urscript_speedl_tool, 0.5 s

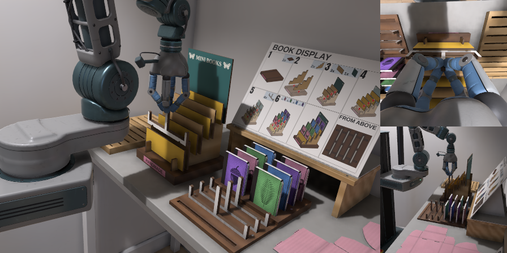R -41 292 900, 1 100 1, 11 -1 99, 6, tips 0 -12 157, 11 0 156, 0 13 157, -14 0 157. Base. Camera 492, 3 36 93, 100 -8 0

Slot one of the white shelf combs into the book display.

speedl(in_tool([-0.004, 0.007, 0.018, 0.00, 0.00, 0.00]), a=5)
rq_move(255)
set_thumb([0.000, 0.000, 0.000])
set_index([0.000, 0.000, 0.000])
set_middle([0.000, 0.000, 0.000])
set_ring([0.000, 0.000, 0.000])
set_base([0.000, 0.000, 0.000])
